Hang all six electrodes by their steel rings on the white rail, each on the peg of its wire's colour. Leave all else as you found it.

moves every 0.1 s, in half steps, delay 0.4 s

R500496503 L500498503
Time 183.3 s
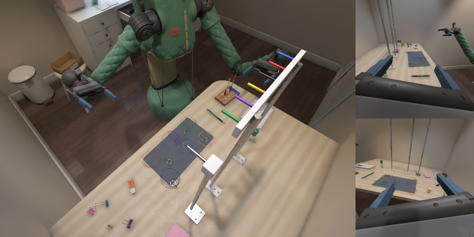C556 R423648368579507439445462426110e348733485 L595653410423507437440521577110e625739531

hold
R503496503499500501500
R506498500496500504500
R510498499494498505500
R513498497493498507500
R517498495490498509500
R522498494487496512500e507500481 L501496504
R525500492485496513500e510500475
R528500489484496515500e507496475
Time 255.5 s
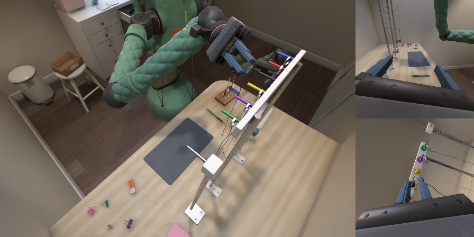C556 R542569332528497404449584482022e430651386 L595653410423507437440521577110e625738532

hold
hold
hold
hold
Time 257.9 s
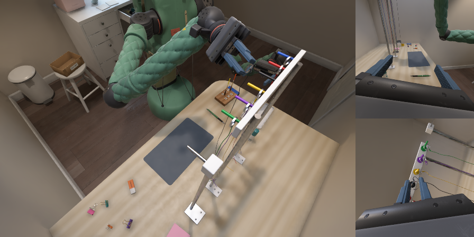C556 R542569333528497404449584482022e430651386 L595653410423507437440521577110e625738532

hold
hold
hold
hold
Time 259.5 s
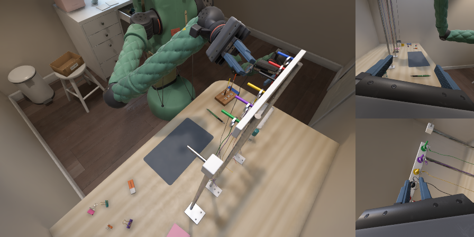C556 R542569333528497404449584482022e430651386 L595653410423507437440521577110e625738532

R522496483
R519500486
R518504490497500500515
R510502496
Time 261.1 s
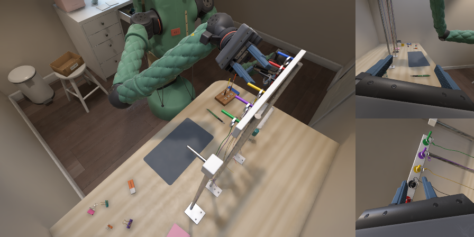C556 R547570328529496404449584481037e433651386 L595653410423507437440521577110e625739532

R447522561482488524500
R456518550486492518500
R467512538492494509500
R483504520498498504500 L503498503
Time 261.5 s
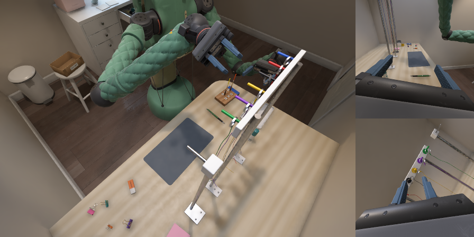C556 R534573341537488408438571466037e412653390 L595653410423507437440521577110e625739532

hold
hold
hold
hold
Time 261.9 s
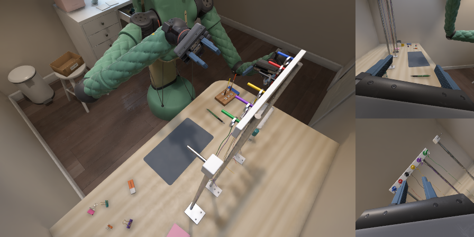C556 R524578352545484412432558455037e394653396 L595653410423507437440521577110e625739532

L500496503
R501496504
L500498503
hold
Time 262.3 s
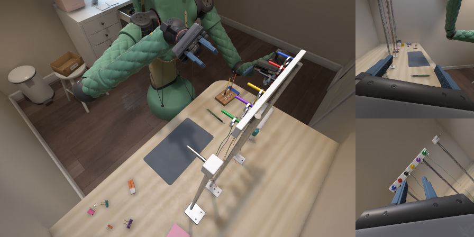C556 R523578352545485412432558455037e393653396 L595653410422507437440521577110e625739532

hold
hold
hold
hold
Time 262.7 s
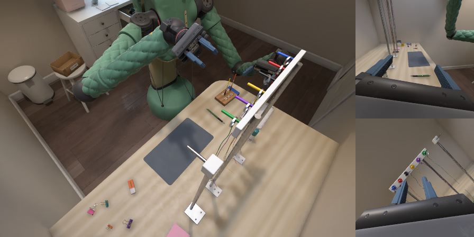C556 R523578352545485412432558455037e393653396 L595653410423507437440521577110e625739532

hold
hold
hold
hold
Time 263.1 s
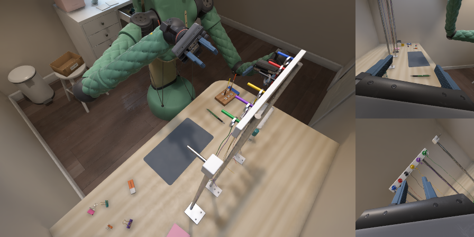C556 R523578352545485412432558455037e393653396 L595653410423507437440521577110e625739532

hold
hold
hold
hold
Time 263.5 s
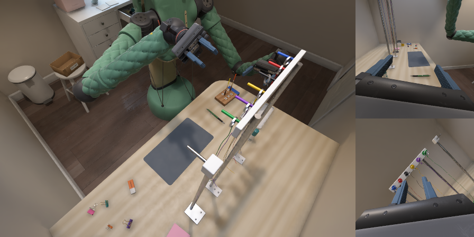C556 R523578352545485412432558455037e393653396 L595653410423507437440521577110e625739532

hold
hold
hold
hold
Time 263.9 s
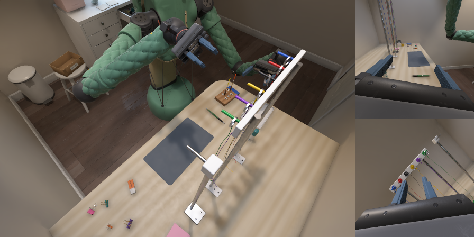C556 R523578352545485412432558455037e393653396 L595653410423507437440521577110e625739532

hold
hold
hold
hold
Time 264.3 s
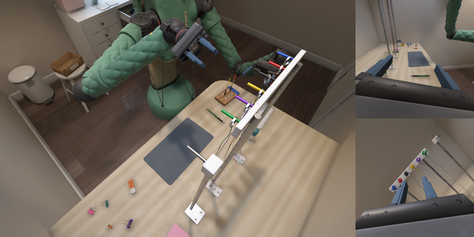C556 R523578352545485412432558455037e393653396 L595653410423507437440521577110e625739532

hold
hold
hold
hold
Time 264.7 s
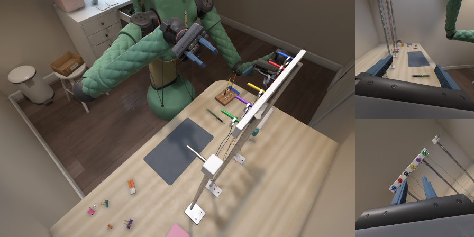C556 R523578352545485412432558455037e393653396 L595653410423507437440521577110e625739532

hold
hold
hold
hold
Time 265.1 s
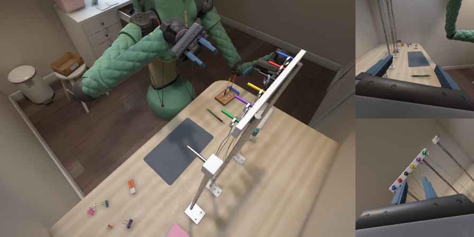C556 R523578352545485412432558455037e393653396 L595653410423507437440521577110e625739532

hold
hold
hold
hold
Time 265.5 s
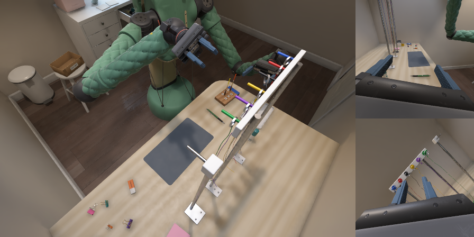C556 R523578352545485412432558455037e393653396 L595653410423507437440521577110e625739532

hold
hold
hold
hold
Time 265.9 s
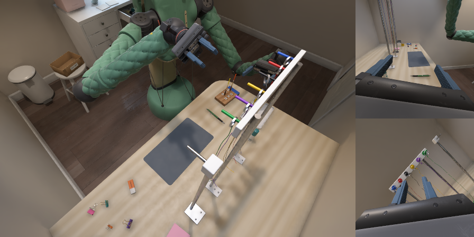C556 R523578352545485412432558455037e393653396 L595653410423507437440521577110e625739532

hold
hold
hold
hold
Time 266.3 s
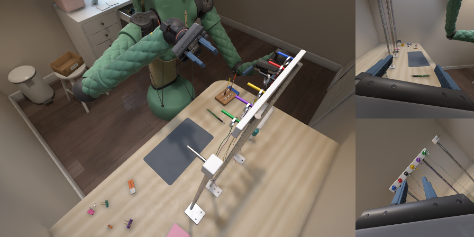C556 R523578352545485412432558455037e393653396 L595653410423507437440521577110e625739532

hold
hold
hold
hold
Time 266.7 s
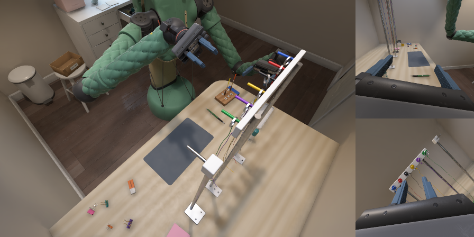C556 R523578352545485412432558455037e393653396 L595653410423507437440521577110e625739532

hold
hold
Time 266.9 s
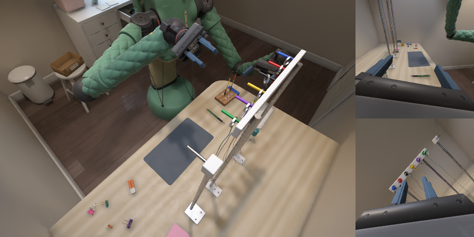C556 R523578352545485412432558455037e393653396 L595653410423507437440521577110e625739532

hold
hold
hold
hold
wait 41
done
